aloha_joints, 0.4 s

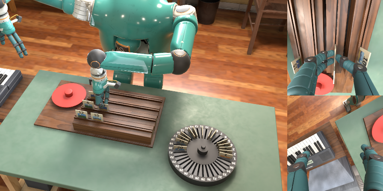R joints -48 83 90 114 -74 105 131, 272 -522 192, 0 0 -100, 48 88 0, 126, tips 0 -75 146, 12 74 147, -12 74 147. L joints 116 28 -70 89 -89 94 80, 462 -72 93, 0 0 -100, 100 -10 0, 1, tips 0 9 146, 12 -9 147, -12 -9 147. Torso joints 389. Base. Camera 1322 217 1039, -70 -9 -71, -14 99 0
[2.020, 0.488, -1.230, 1.545, -1.545, 1.644, 1.398, 0.00, 0.000, 0.009, 0.146, 0.012, -0.009, 0.147, -0.012, -0.009, 0.147, -0.833, 1.454, 1.572, 1.994, -1.292, 1.831, 2.285, 1.00, 0.000, -0.075, 0.146, 0.012, 0.074, 0.147, -0.012, 0.074, 0.147, 0.389, 0.000, 0.000, 0.000]

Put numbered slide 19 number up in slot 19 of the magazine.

[2.033, 0.586, -1.180, 1.578, -1.491, 1.682, 1.340, 0.00, 0.000, -0.019, 0.127, 0.012, 0.013, 0.135, -0.012, 0.013, 0.134, -0.833, 1.456, 1.573, 1.995, -1.291, 1.831, 2.288, 1.00, 0.000, -0.075, 0.146, 0.012, 0.074, 0.147, -0.012, 0.074, 0.147, 0.389, 0.000, 0.000, 0.000]
